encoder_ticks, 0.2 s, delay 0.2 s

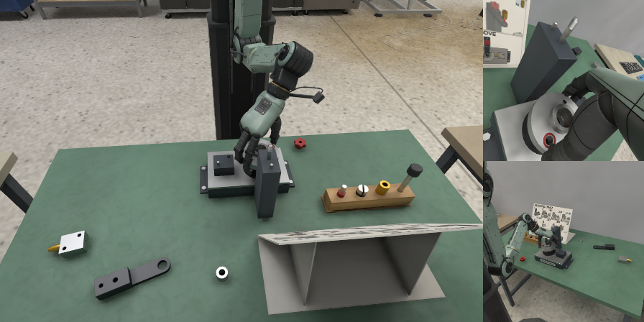R joints -12 -9 124 -35 -99 57, 453 -29 121, -2 -1 -100, 56 -83 0, 103, tips 19 -4 149, 31 119 150, 8 118 150, -14 52 67. Torso joints 785. Base. Camera 993 -177 677, -67 12 -73, 15 99 2
1909,1945,3460,1655,926,2700,103,19,-4,149,31,119,150,8,118,150,-14,52,67,785,0,0,2048

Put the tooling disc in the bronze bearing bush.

1909,1940,3456,1655,936,2708,89,20,43,147,29,96,153,8,96,149,-14,52,67,785,0,0,2048
